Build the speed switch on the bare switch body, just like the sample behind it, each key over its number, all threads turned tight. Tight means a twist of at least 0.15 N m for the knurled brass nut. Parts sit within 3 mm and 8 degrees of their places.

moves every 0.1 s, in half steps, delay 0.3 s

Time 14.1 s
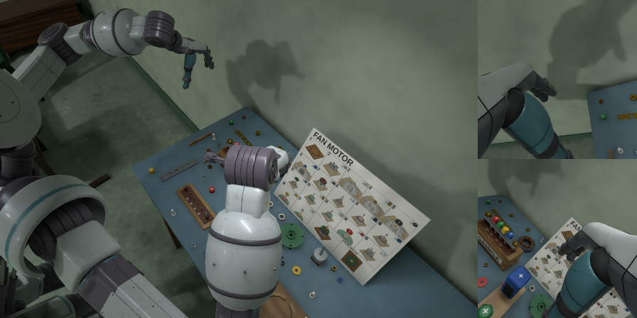C552 R517669364500600500556500583119t521486652i530630654m506630655e485691260 L462675489500600500443500418119t522514652i530370654m506370654e341651506

hold
R500496500 L500496500
R500490500e503496505 L500488500e508512500
R500478500e504490509 L500478500e513518498
R500468500e504480509 L500468498e513510494
R500460500e503470507 L500458500e511496494
R498452498e503462505 L498452500e512486492
R498442500e505454505 L498444500502500500500e512478490
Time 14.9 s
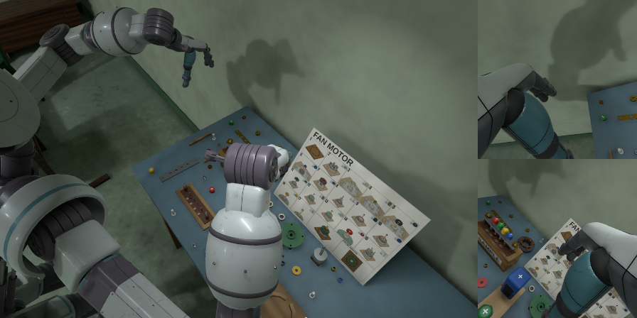C552 R517667364500600500556500583119t521486652i530630654m506630655e485690261 L462672489500600500443499418119t522514652i530370654m506370654e342653505

R500434500500500498500e509446508 L500436498e514472489
R500442500e507452505 L500440498e512472490
R500456500e502462502 L500456500e508476491
R500458500e502462502 L500456502e504474493
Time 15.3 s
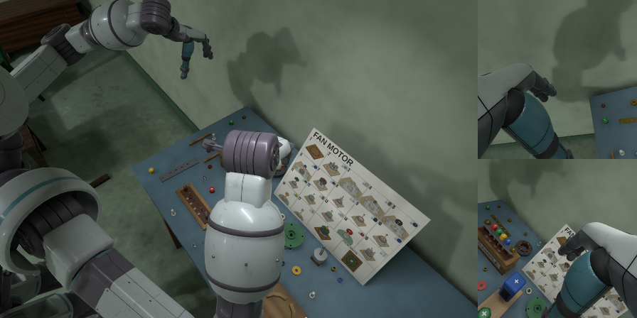C552 R517657363500600501556500583119t521486652i530630654m506630655e486682262 L462662489500600500443500418119t522514652i530370654m506370654e345650504

R500454500502500500500e500460502 L500456500e504468493
R500452500e502458502 L500452498e504466491
R498456500e500460500 L498456498e502468490
R500452500e500454500 L500450500e502464490
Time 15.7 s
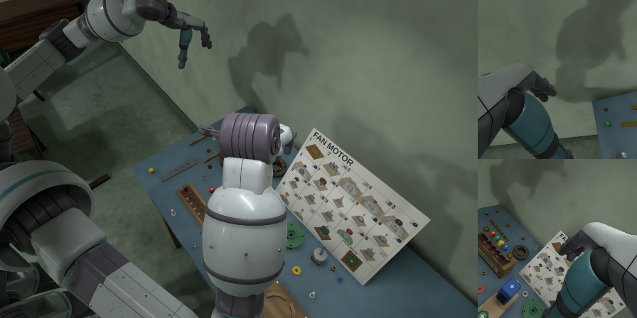C552 R517647363500600501556499583119t521486652i530630654m506630655e487673263 L462652489500600500443500418119t522514652i530370654m506370654e346645502

R500454500e498456500 L500454500e500464490
R500454500e498454500 L500452500500500498500e500462488
R498448498e498450498 L500446500e500458488
R498450498500500498500e498452498 L498448500e501460486
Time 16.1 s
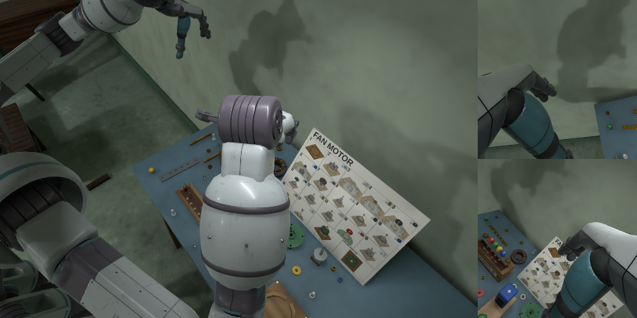C552 R516637363500600501556499583119t521486652i530630654m506630655e487664263 L462642489500600500443500418119t522514652i530370654m506370654e347638500

R498452498e496454497 L498452498502500500500e501460484
R500456500e495454495 L498456498e497458483
R500452500e495450495 L500452500e498456481
R498454500e495450493 L500454500e498460479
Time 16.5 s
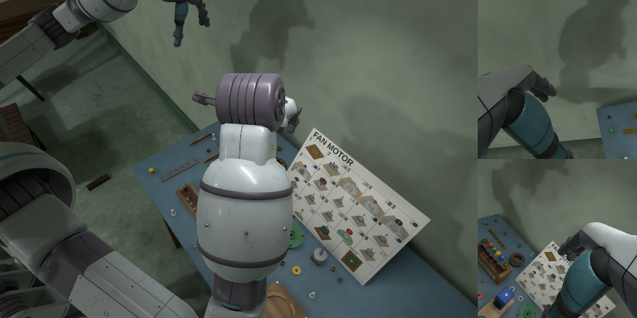C552 R516627363500600501556499583119t521486652i530630654m506630655e487654263 L462631489501600500443501418119t522514652i530370654m506370654e347630497

R498454500e495450493 L500454498e498460477
R500458500e494452491 L498458500e497464475
R500460500e492450490 L500462502e495466473
R500464500e492450488 L500466502e494468468
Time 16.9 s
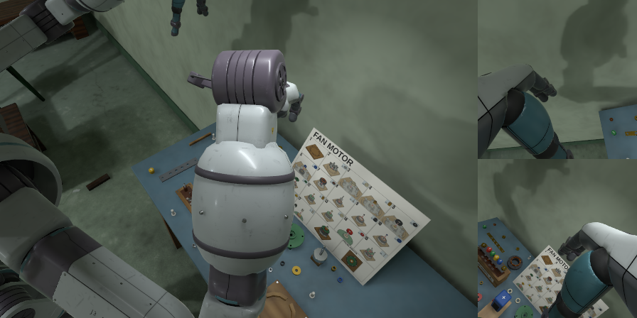C552 R516617363501600502556498583119t521486652i530630654m506630655e486644262 L461621489501600501443501418119t522514652i530370654m506370654e347621494

R500474502e489452486 L502478502e492474466
R503484505500500502500e490462488 L502490502498500502500e496488467
R503496505498500502500e497478495 L504506503e503506476
R503506505 L503516505e506520489
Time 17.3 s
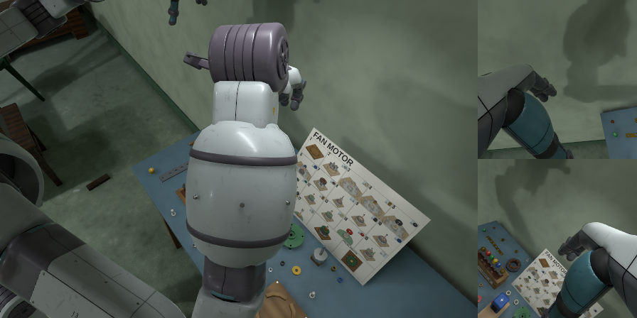C552 R516609363501600501556499583119t521486652i530630654m506630655e484631259 L461613489500600501443501418119t522514652i530370654m506370654e346613486

hold
hold
hold
R497494495 L497494495
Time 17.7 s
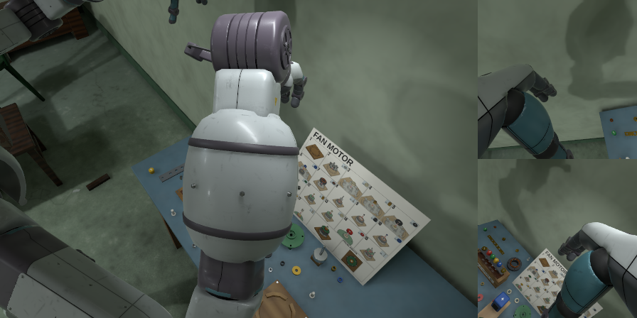C552 R517609364499600500556501583119t521486652i530630654m506630655e484628259 L462614489499600499443499418119t522514652i530370654m506370654e346614483

L499496496500500500500
Li499500500m500506500
Li496500500m500535495
Li494500499m501565471
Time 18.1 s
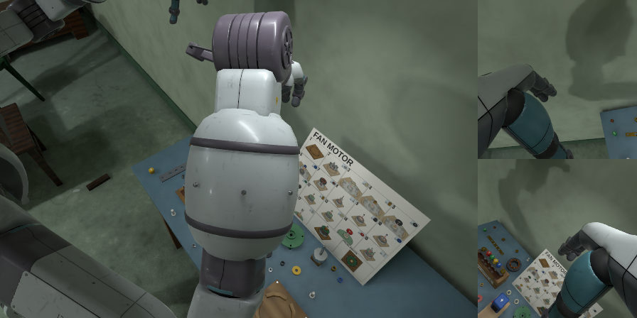C552 R517608364500600500556500583119t521486652i530630654m506630655e484628259 L462614489500600500443500418119t522514652i530370654m506370654e346615483

Li493500499m502564449
Lm503539446
Lm502513466
hold
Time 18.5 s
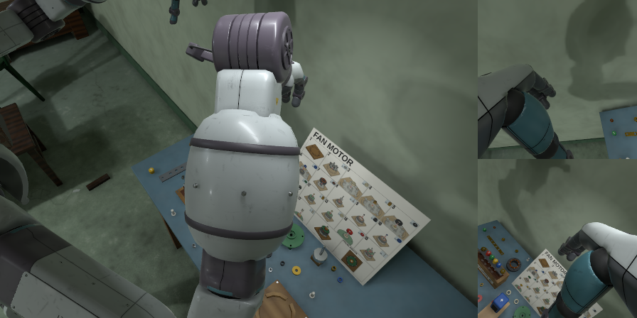C552 R517608364500600500556500583119t521486652i530630654m506630655e484629259 L462614490499600500443499418105t522514652i526371653m506406648e346615483

Lm500501496
hold
hold
L498498500
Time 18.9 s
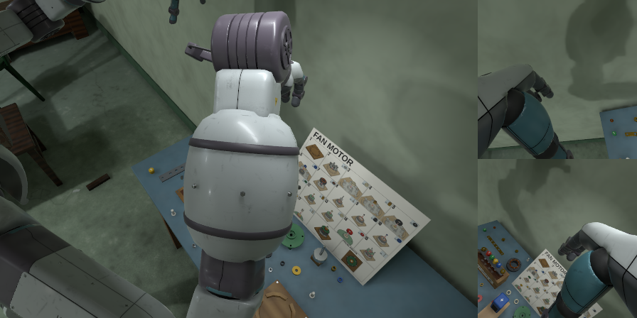C552 R517608364500600500556500583119t521486652i530630654m506630655e484628259 L462614489500600500443500418086t522514652i522370653m509445594e346614483

hold
hold
Ri498500500m500484500
Ri495500500m500452488
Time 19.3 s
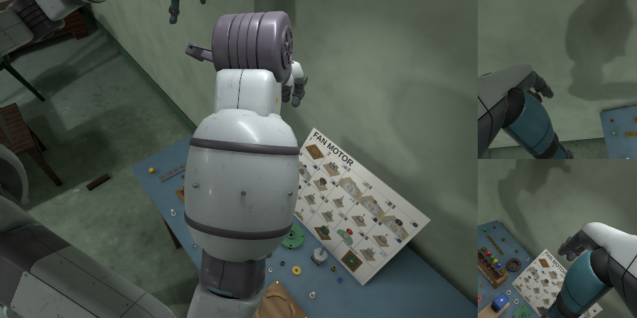C552 R517608364500600500556500583119t521486652i530630654m506630655e484629259 L462614489500600500443499418086t522514652i522370653m508445593e346614483

Ri493500499m502431459
Ri494500499m503443442
Rm503472452
hold
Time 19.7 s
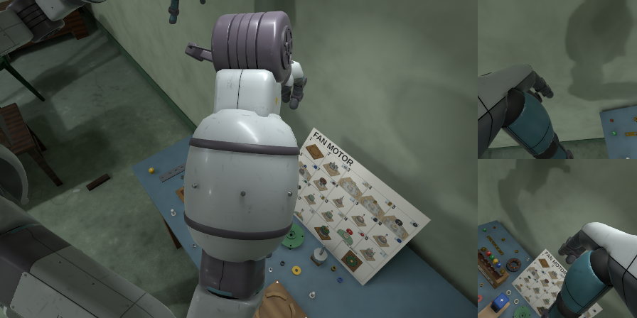C552 R517608364500600500556500583113t521486652i528629654m506611653e484628259 L462614489500600500443499418086t522514652i522370653m508446593e346614483

Rm500499493
hold
hold
hold
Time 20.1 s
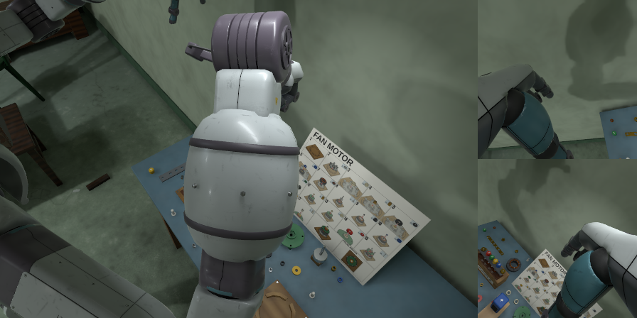C552 R517608364500600500556500583085t521486652i522629653m509555594e484628259 L462614489500600500443500418086t522514652i522370653m508446593e346614483

hold
R505504487499498504500t500501500i499493502 L502504500t500499500i500508502e495496503
R510512471499496506500t500504501i499488502 L504512501500502500500t500496501i500512502e491492506
R518526451498492510500t500507502i500486502 L508526502500506500500t500493501i500514501e484492509
R522538439498490512500t500510501i500488500 L514538501500510500500t500490501i500512500e487502506
R525556434497490514500t500511501i500489500 L518550502500512500500t500489500i500510500
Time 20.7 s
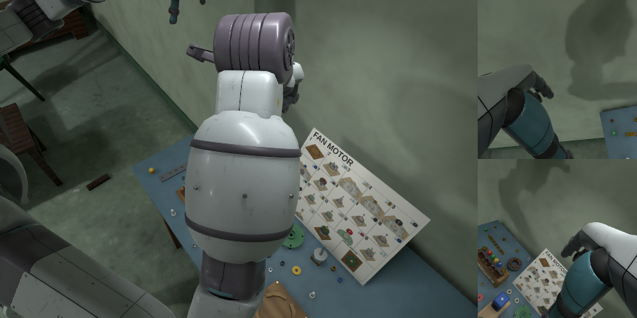C552 R517608362499600500555501583083t522487652i521626654m508554593e484629259 L462614490500600500443500418083t522513652i522375654m508446593e346614483

R525572434495490515500t500511500i500489499 L520562500500516500500t500489500i500510500
R522586439495490513500t499510500i500489494 L522576500500518500500t500489500i500511494
R521590445496490511500t500510500i502490488 L526584503500520498500t500489500i501511488
R518594451494492509500t500509499i503491484 L528592503498520498500t500490498i502510484
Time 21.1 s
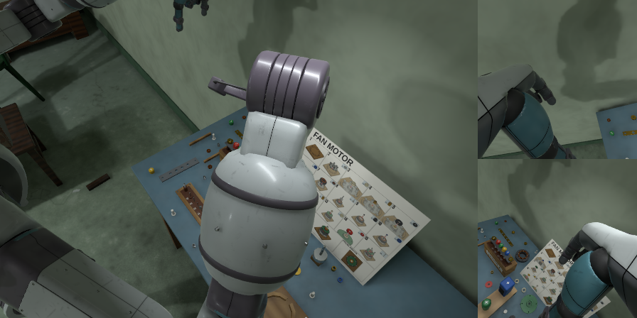C552 R521617350490600499550505587063t522499654i521609655m508554593e481643260 L465622490499600500438499422063t522501653i522390654m508446593e344615484

R515596454494492509500t501509495i503491487 L530596504500522498500t500490491i502509486e493548495
R514596460496494509500t501509488i502491492 L530598502500524500500t502489483i502509492e495546493
R514596462496494507500t502510484i501490497e458540475 L530598504500524498500t502490482i502509497e498548491
R513600464496494507500t502509484i500498499e454512446 L530602502498522498500t501491488i500503500e500552490
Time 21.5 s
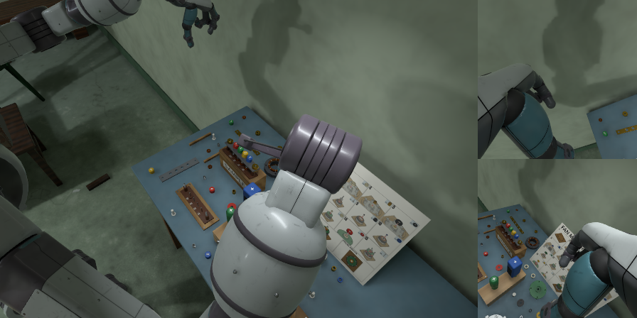C552 R525638338482598496543512590041t522512653i524593638m508554593e471662260 L471642490499600500426499433040t522486651i524407638m508446593e343627483

R511600463496494507500t501509490i500497500e452484421 L530600504500522498500t500492495i500504500
R511602465498496508500t500510495i500498500e455482428 L530594502500522498500t500493500i500501500
R511600465499496506500t499499503m500500499e460502455 L528588502500522498500t500499502i501505498m500500499
R510604469499496506500t500503501i501492497m500500497 L524584503500520500500t500505500i500501500m500501500
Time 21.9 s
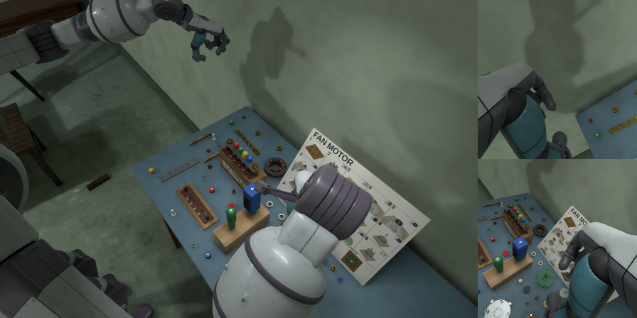C552 R527658330476597493538516591025t524525634i525586635m508554593e462666251 L477663491499600500416499446024t524474634i525414635m508446593e343636481

R509602473499494504500t500496499i500499500m500500499 L521572506500516500500t500502499m500501500
R509592477499496504500t501502497m500500501 L520560504500514498500t500497498m500500501
R506578479499496504500t500504498 L514550501500510498500t500495499
R505554485t501505499i501497499m501500500 L510532500500508498500t500495500m500499500
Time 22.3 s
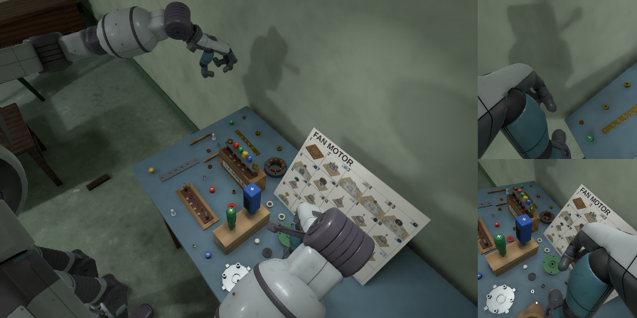C552 R529676324472596492535518592019t524528636i526581634m508554591e457667245 L482677491499600500410499457022t524474634i526417635m508446593e344642478

R504536489t501510497i502490496m500500496 L506522501t501496499i501505498m500500499
R501520494498500500500t500501500i500501500m499500500 Lt501491497i502510496m500501496
Rt500500501m500500501 L500504500t500499500i500499500m500501500
Lm500500501
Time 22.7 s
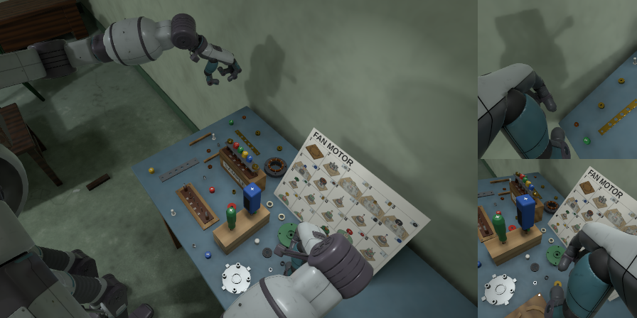C552 R530690320470595491532519593015t524532633i526581634m509554592e452671245 L485686491500600500407500463018t524469633i526416635m508446593e346646476

Rm500500501 Lm500499502
hold
R500500502 L498500502
R498500508 L493500505 B500499498
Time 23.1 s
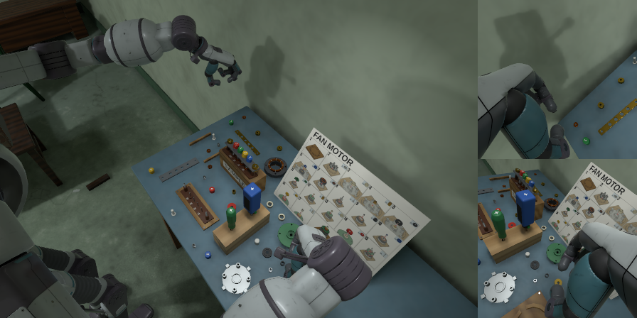C552 R530692320470595490532520593015t524533633i526583635m509554592e451672245 L485687491500600500407500463014t524466633i526417635m508446593e346647475

R497500514500498500500 L486500511 B501498496
R496498520500496500500 L480500517500498500500 B501497494
R493500525 L473500521500496500500 B502496492
R492500533500496500500 L467502524500496500500 B502494489
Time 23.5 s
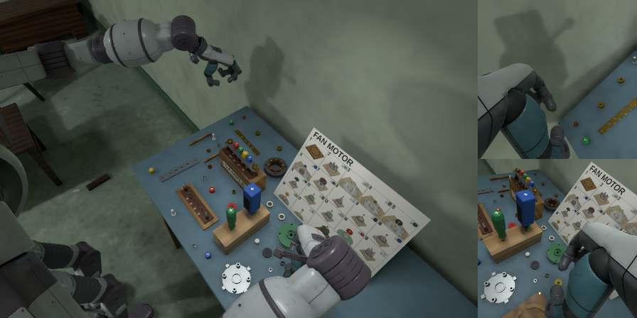C552 R530692320470595490532520593015t524533633i526583635m508554593e451672245 L485687491500600500407500464016t524467633i526416635m508446593e346647476

R489500539502494500500 L458500529500494500500 B503493487
R489498543502494500500 L452500532500494502500e456498521 B503492485
R486500548500494500500 L448500536500494502500e449498524 B503492484
R486500554500492500500 L441500542500492500500e446500524 B503491482
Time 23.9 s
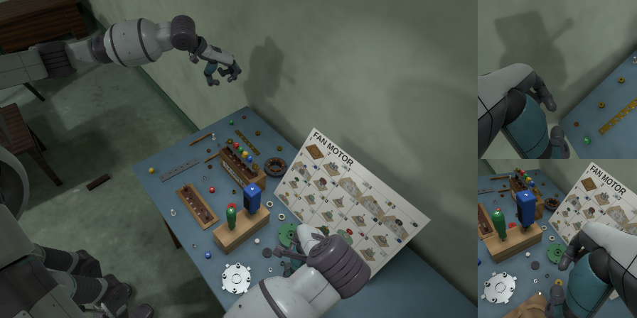C552 R530692320470595490532520593015t524533633i526583635m508554593e452672243 L485687492501600500407501464016t524467633i526416635m508446593e346648477

R483500560500492500500 L435502545500492500500 B504490480
R482498564502492500500 L431498550500492500500 B504488478
R480502566502492500500 L428498550498492500500 B504488477
R481502569502490500500 L425502551498490502500 B505488477
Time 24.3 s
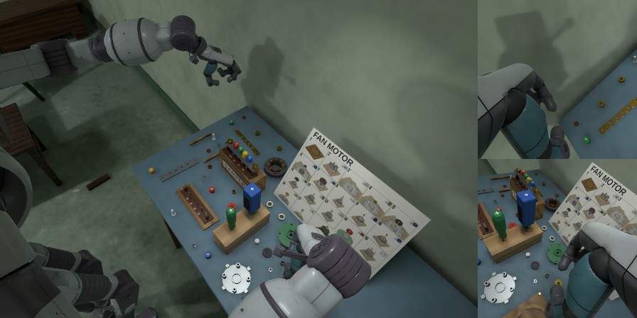C552 R530692321470595489531520593015t524533633i526583635m508554593e455671240 L484688492500600500407500463016t524467633i526416635m508446593e345648480

R478500572500490500500 L421500554500490502500e426498524 B505487476
R477498577500490500500 L418498559500490500500e424494525 B505487475
R478502577500490500500 L417500560500490500500 B505487475
R478500575502490500500 L416500556500490500500 B505487474
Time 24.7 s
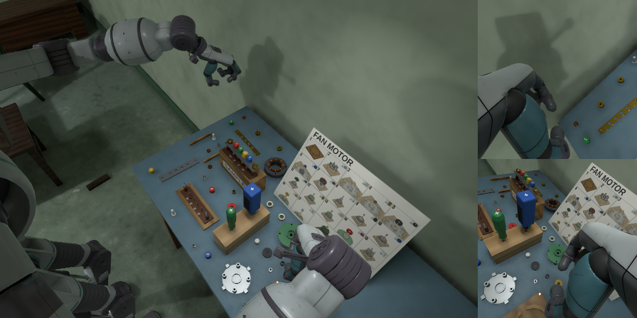C552 R530692321471595490531520593015t524533633i526583635m508554593e458670235 L484687492500600500407500464016t524467633i526416635m508446593e345650483

R477498576502490500500 L415500557500490502500 B505486474
R479500574502490500500 L416502557498490502500 B505486474
R480500575502490500500 L417498556498490500500e420492518 B505487475
R479500575502490500500 L420498556500490500500e421488517 B504487475
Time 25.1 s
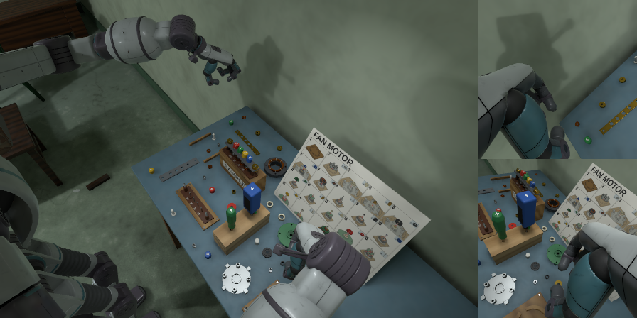C552 R530692321471595489531520593015t524533633i526583635m508554593e462669230 L484687492501600501407501464016t524467633i526416635m508446593e345649487

R476500574500490500500 L421500555500490500500e425488517 B504487476
R477500568500490500500 L424502552500490500500 B504488477
R482500562502492502500 L428500549500490500500 B504489478
R485498560502492502500 L435498546500492502500 B504489479
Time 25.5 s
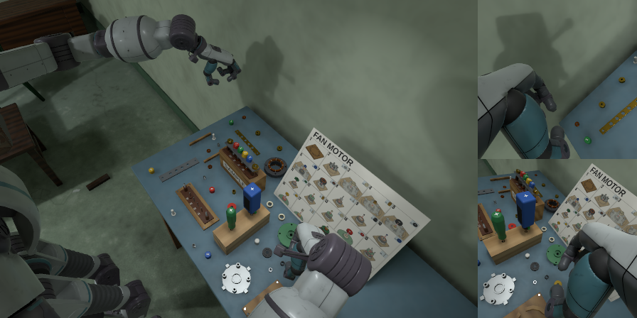C552 R530692321471595490531520593015t524533633i526583635m508554593e465669226 L484687492500600500407501464016t524467633i526416635m508446593e345648489

R483498557500492500500 L439500542498492502500 B504490481
R485500553500494500500 L445500540498494500500 B504491483
R487500547500494500500 L449500536500494500500 B503492484
R489500542500494500500 L455500532500494500500 B503493486
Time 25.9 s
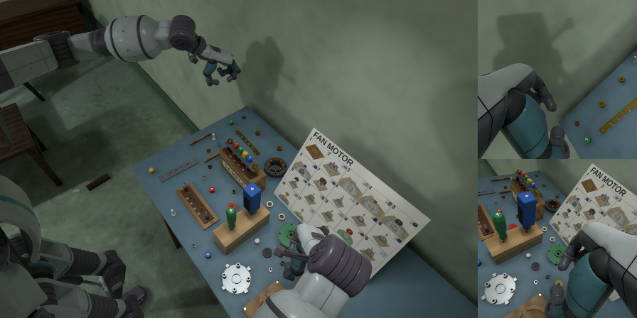C552 R530692321470595490531520593015t524533633i526583635m508554593e468671224 L484687492500600500407500464016t524467633i526416635m508446593e345647490

R490498534 L462500525 B502494488
R491500528502496500500 L470500522500496500500 B502495490
R492500522 L477500517e476488505 B501496492
R495500515500498500500 L484498511500498500500 B501497495
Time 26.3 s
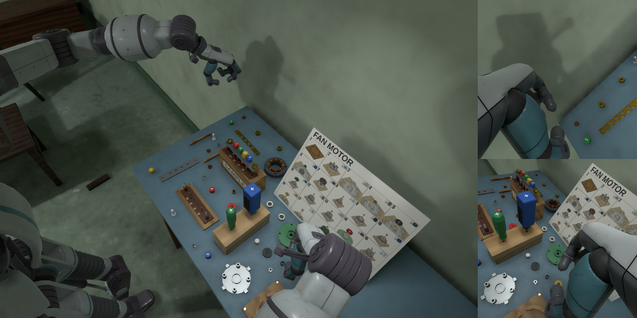C552 R530692321470595490531520593015t524533633i526583635m508554593e470672223 L484687492500600500407500463016t524467633i526416635m508446593e345645490

R498500509 L489498508 B501498497
hold
hold
hold
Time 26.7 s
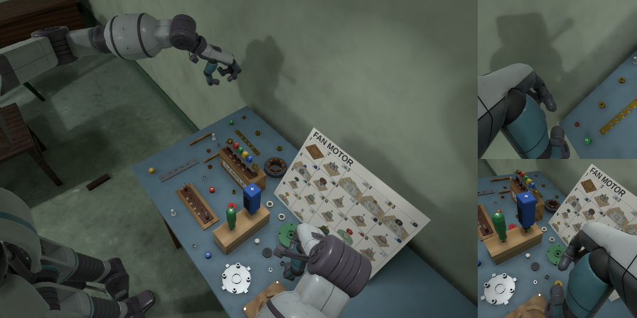C552 R530692321470595490532520593015t524533633i526583635m508554593e471674223 L484687492500600500407500464016t524467633i526416635m508446593e345643490

hold
E501500
E515503
E543507
E578513
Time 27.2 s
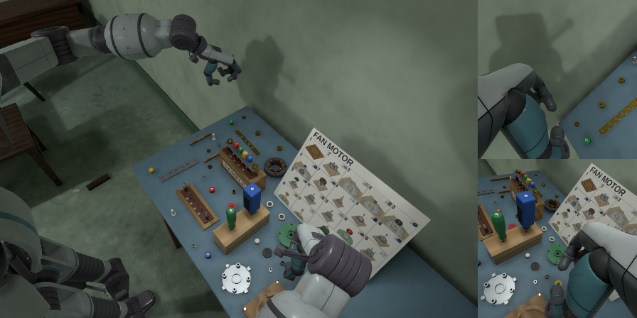C552 R530692321470595490532520593015t524533633i526583635m508554593e471674223 L484687492500600500407500464016t524467633i526416635m508446593e345643491

E610518
E630522
E633522
E619520
